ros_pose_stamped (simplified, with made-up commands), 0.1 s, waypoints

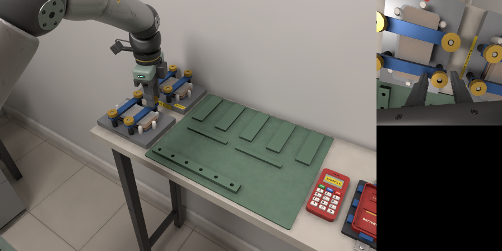R 615 21 922, 0 0 -100, 94 35 0, 36. Base. Camera 98 -479 1439, 60 45 -66, 57 -82 -4
pose: {position: {x: 0.6153, y: 0.0208, z: 0.9219}, orientation: {x: 0.571, y: 0.821, z: 0.001, w: 0.001}}
gripper: {position: 0.0357}
base: {forward: 0.0000, left: 0.0000, turn_left: 0.000}

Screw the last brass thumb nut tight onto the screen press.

pose: {position: {x: 0.6151, y: 0.0202, z: 0.9217}, orientation: {x: 0.238, y: 0.971, z: 0.000, w: 0.000}}
base: {forward: 0.0000, left: -0.0001, turn_left: 0.000}
